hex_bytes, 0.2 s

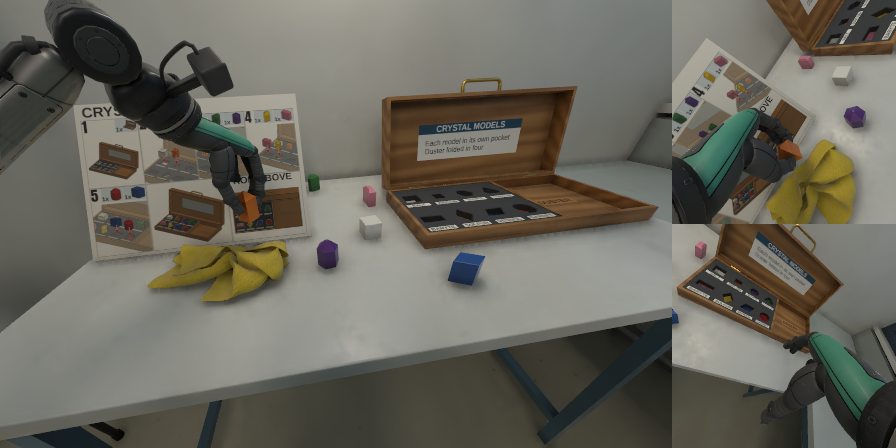R 447 77 185, 0 100 1, 9 -1 100, 96, tips 15 -12 123, 23 106 124, 6 106 125, -10 40 66, -21 39 60. L -154 150 334, -1 100 0, -35 -1 -94, 19, tips 15 -29 124, 24 -62 126, 6 -63 125, -10 -43 56, -22 -42 51. Base. Head 6 5. Camera 266, -2 51 86, 100 5 0

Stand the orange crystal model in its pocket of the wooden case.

8008008008008008000008008008008008008008008008008008008008008008009E65E67F180580662FF53800800800800800800800800800800800800800800800800800800800800
